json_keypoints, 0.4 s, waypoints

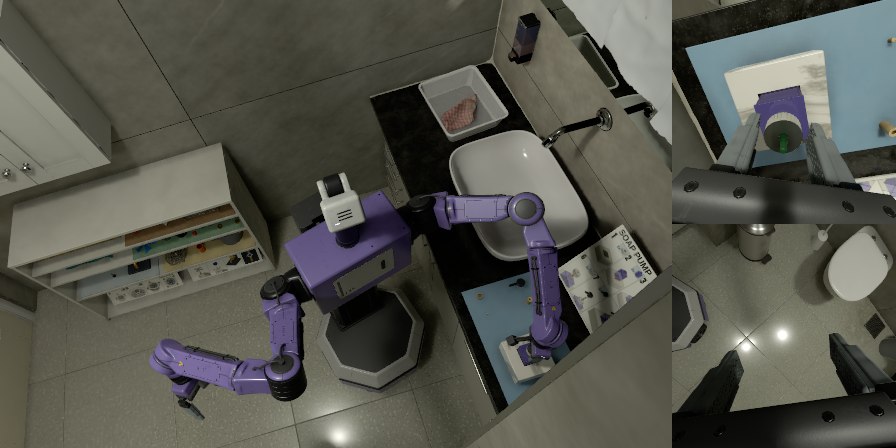R 192 -570 321, 43 1 -90, 65 -70 30, 94. L 528 345 136, 0 0 -100, -80 60 0, 51. Base. Camera 664 -180 1705, -48 12 -87, 48 86 -14
{"right": {"points": [140.2, -571.1, 428.9, 155.5, -530.0, 303.5, 229.3, -609.6, 338.2]}, "left": {"points": [527.9, 345.5, 255.9, 499.8, 366.7, 135.8, 556.3, 324.1, 136.0]}, "base": [0.0, 0.0, 0.000]}

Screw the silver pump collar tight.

{"right": {"points": [140.4, -571.3, 428.8, 155.6, -530.1, 303.4, 229.4, -609.8, 338.1]}, "left": {"points": [528.2, 345.5, 253.9, 509.8, 359.8, 133.9, 546.9, 330.8, 134.0]}}
